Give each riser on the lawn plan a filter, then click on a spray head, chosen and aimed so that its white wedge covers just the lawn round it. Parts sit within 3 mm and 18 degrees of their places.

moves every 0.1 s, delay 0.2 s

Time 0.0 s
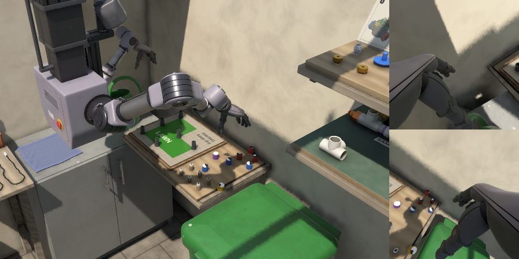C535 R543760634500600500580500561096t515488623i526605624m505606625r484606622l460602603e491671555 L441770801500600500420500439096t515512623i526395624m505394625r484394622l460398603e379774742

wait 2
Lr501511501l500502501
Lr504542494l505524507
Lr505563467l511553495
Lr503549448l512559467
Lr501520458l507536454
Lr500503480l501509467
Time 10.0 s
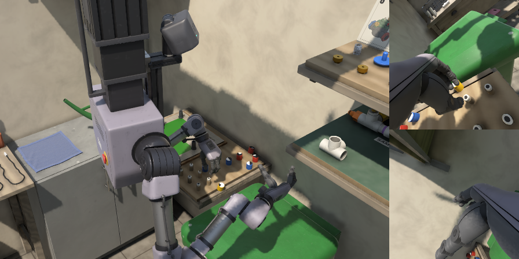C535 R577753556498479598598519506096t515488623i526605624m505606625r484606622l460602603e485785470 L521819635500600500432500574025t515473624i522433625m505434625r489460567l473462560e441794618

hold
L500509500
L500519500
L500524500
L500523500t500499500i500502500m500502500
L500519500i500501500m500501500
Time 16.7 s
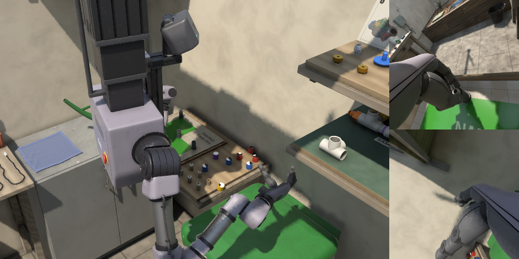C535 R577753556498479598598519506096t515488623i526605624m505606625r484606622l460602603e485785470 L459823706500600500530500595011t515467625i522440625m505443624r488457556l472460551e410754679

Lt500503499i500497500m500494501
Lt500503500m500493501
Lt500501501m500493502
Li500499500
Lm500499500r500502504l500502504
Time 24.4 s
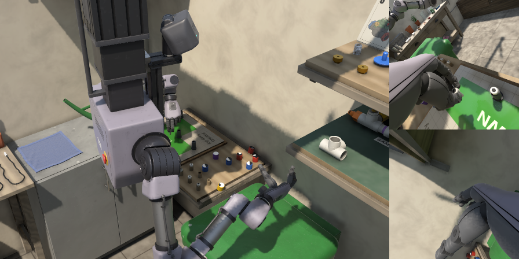C535 R577753556498479598598519506096t515488623i526605624m505606625r484606622l460602603e485785470 L472810708501600500487500599008t515465624i521441625m505442625r488457555l472460551e410743685

L456501533500508501500
L456502531500508500500
L456503529501507500500
L459504526501505501500
L468505521500503501500
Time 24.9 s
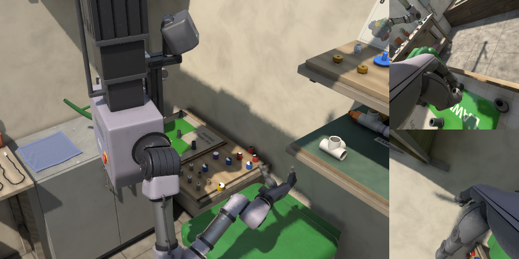C535 R577753556498479598598519506096t515488623i526605624m505606625r484606622l460602603e485785470 L448810725501600500501500600008t515465624i521441625m505442625r488457556l472460551e409738687

L478505516500502501500
L489503509
hold
hold
hold
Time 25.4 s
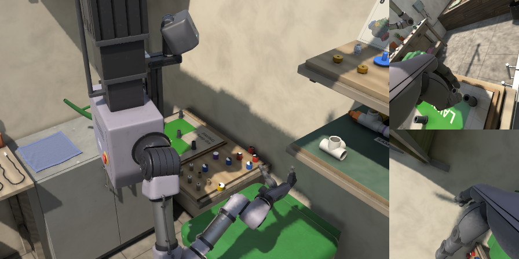C535 R577753556498479598598519506096t515488623i526605624m505606625r484606622l460602603e485785470 L438812732500600500504500600008t515465624i521441625m505442625r488457555l472460551e413741687

hold
hold
L501500499
hold
hold
hold
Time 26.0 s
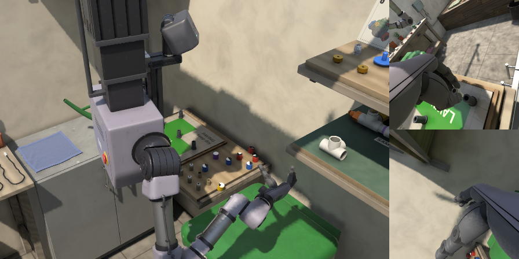C535 R577753556498479598598519506096t515488623i526605624m505606625r484606622l460602603e485785470 L438812732500600500504500600008t515465624i521441625m505442625r488457556l472460551e412741687

L499504501
L499509502
L500511501
L500511501
L500513500
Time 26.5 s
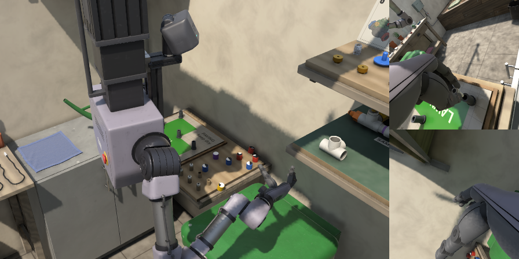C535 R577753556498479598598519506096t515488623i526605624m505606625r484606622l460602603e485785470 L438814733500600500504500600008t515465624i521441625m505442625r488457555l472460551e414743686

L501514500
L500515500
L500514501
L500510500
L500505500t501493498i500504499m500503499
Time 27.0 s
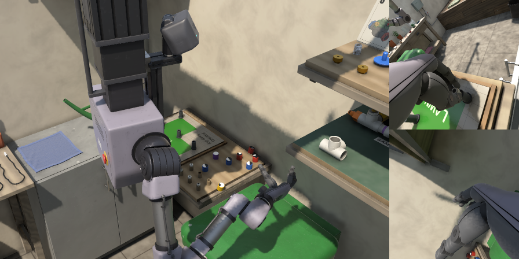C535 R577753556498479598598519506096t515488623i526605624m505606625r484606622l460602603e485785470 L438821733500600500504500600008t515465624i521441625m505442625r488457555l472460551e420749685

Lt500497500i500501500m500501500
L500502500t500501500i500499500m500499500
hold
L500502499i500499500m500498501
Lt500500499i500499500m500497501
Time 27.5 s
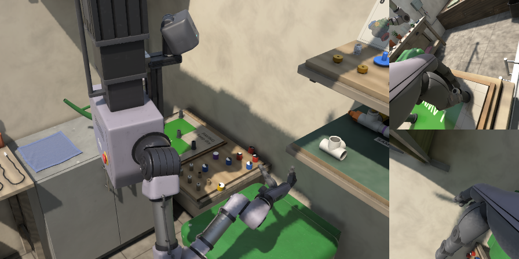C535 R577753556498479598598519506096t515488623i526605624m505606625r484606622l460602603e485785470 L438823733500600500504500600011t515467624i522441625m505442624r488457555l472460551e423750685

Lt500502500i500497500m500495502
Lt500502500m500494502
Lm500494502
Lt500500499m500493502
Lt500499500
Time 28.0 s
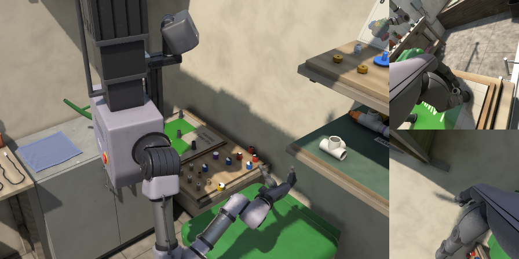C535 R577753556498479598598519506096t515488623i526605624m505606625r484606622l460602603e485785470 L438823733500600500504500600015t515469624i522438625m505440624r488457555l472460551e423750684

hold
Lm500494503
hold
Lm500494503
L500500499t500502500i500499500m500493503
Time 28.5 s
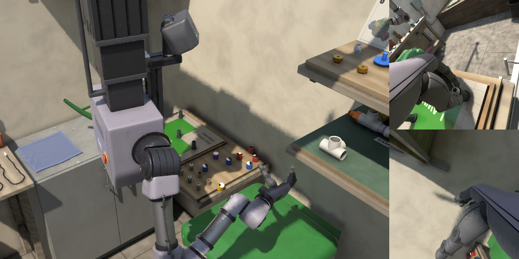C535 R577753556498479598598519506096t515488623i526605624m505606625r484606622l460602603e485785470 L438823733500600500504500600015t515468624i522437625m505438624r488457555l472460551e423750684

L501492498t500504500i500496500m500489503r500502504l500501503
L504484495t500504500m500489502r500503506l501502505
L514483484500499500500t500503500m500498500r500502508l501502506
L526490471500498500500m500504498l500501505
L535495461500496499500r500500504
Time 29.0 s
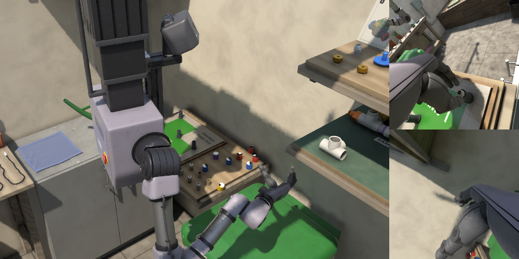C535 R577753556498479598598519506096t515488623i526605624m505606625r484606622l460602603e485785470 L439819732500600501504499600026t515472624i522434625m505428627r489460560l473462555e418748685

L538497458499495499500m500503499l500500502
L538498458499495499500
L537499458499495499500r500500501
L537499458499495499500
L537499459499495499500
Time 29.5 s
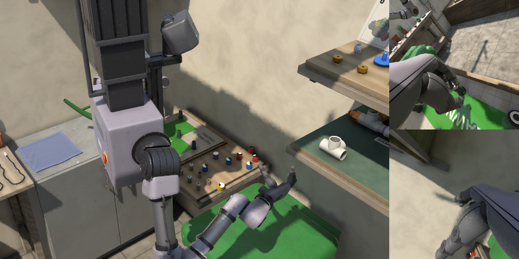C535 R577753556498479598598519506096t515488623i526605624m505606625r484606622l460602603e485785470 L457816711500600501497499600025t515473624i522433625m505433625r489460565l473462559e406739685

L537500460499495499500
L538501459499494499500
L539501458500494499500
L537501460500495500500
L537502459500495500500
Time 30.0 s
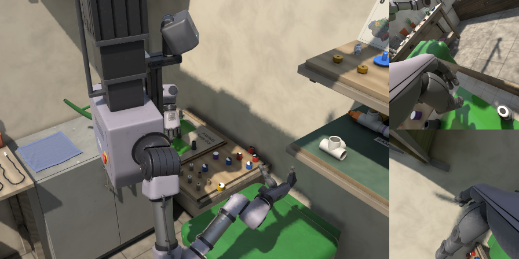C535 R577753556498479598598519506096t515488623i526605624m505606625r484606622l460602603e485785470 L477816690500600500487500599025t515473624i522433625m505433625r489460566l473462559e406748681

L537503459499495500500
L535503462500496499500
L533504465500497499500
L526505472500498500500
L518505480
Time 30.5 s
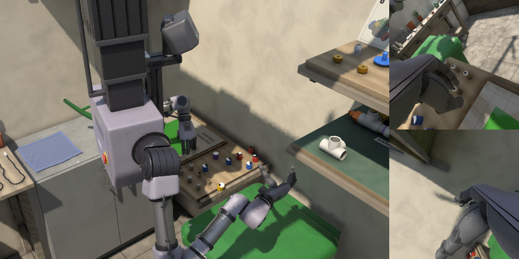C535 R577753556498479598598519506096t515488623i526605624m505606625r484606622l460602603e485785470 L497818667500600500479500598025t515473624i522433625m505433625r489460566l473462559e420774663

L510503489
hold
hold
hold
hold
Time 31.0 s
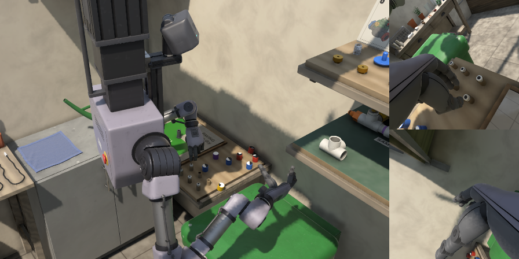C535 R577753556498479598598519506096t515488623i526605624m505606625r484606622l460602603e485785470 L502819661500600500478500598025t515473624i522433625m505433625r489460566l473462559e426781656

hold
L500510500
L499520500
L499525499
L500524499i500501500m500501500
L500519500
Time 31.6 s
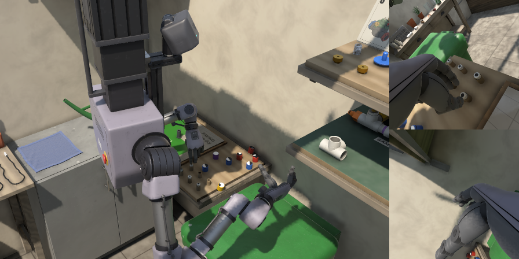C535 R577753556498479598598519506096t515488623i526605624m505606625r484606622l460602603e485785470 L502826661500600500478500598025t515473624i522433625m505433625r489460566l473462559e427783653

L500513500t500497500i500502500m500502500r500500499
L500506500t500500501i500501500m500501500r500500499
L500502500t500498500i500502500m500502500r500500501
Lt500497499i500502499r500500501
Lt500499500i500501500
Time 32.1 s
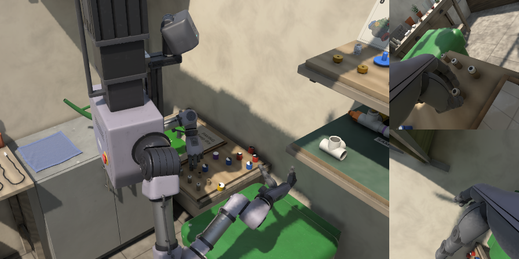C535 R577753556498479598598519506096t515488623i526605624m505606625r484606622l460602603e485785470 L502832661500600500478500598020t515470624i522436625m505436625r489460566l473462559e429784650

Lt500497500i500503500m500504500
Lm500505500
Lt500496500i500504500m500505500
Lt500496500i500504500m500505500
Lt500501500i500504500m500501500
Lt500499500i500501500
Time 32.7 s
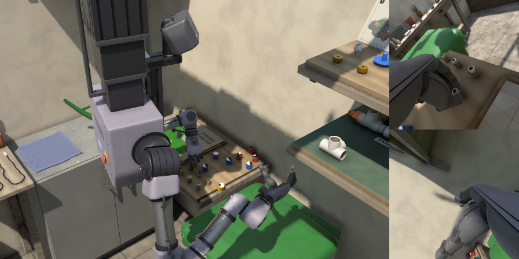C535 R577753556498479598598519506096t515488623i526605624m505606625r484606622l460602603e485785470 L502832661500600500478500598013t515468624i522440625m505441625r489460566l473462559e429784650

Lt500494498i500501499m500502498r500500499
Lt500491498i500502499m500504498r500500497l500500498
hold
Lt501494498i500503499r500500497l500500497
Lr500500497
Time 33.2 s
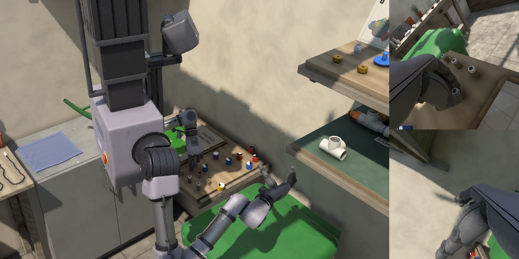C535 R577753556498479598598519506096t515488623i526605624m505606625r484606622l460602603e485785470 L502832661500600500478500598010t515466624i522441625m505442625r489460564l473462558e428784650

Ll500499498
L500499500i500503499m500504499r500499498
L500490500t500493498i500504499r500499498l500499498
L500479501500499500500t500492498m500505499r500499498l500499498
L500467505500496500500t501490498i500505499m500505498r500499497l500499498
